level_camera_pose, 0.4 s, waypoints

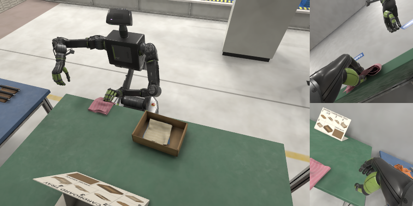R -619 858 1007, 24 93 -29, -30 -21 -93, 38, tips 15 20 124, 21 74 125, 4 73 125, -12 74 122, -28 75 109. L -377 1014 979, -38 5 -93, 1 100 5, 1, tips 15 -36 125, 21 -52 126, 4 -51 127, -12 -48 122, -27 -49 109. Base. Camera 1014, -1 73 68, 100 2 0
R345714502524593471470479407038t500500500i500500500m500500500r500500500l500500500 L406754495462505407501600505001t500500500i500500500m500500500r500500500l500500500 B500500500

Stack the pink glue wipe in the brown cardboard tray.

Rt500499500r500499500 L406753494462506408502600506000t501481493i499510496m501507497r500501500l500499500
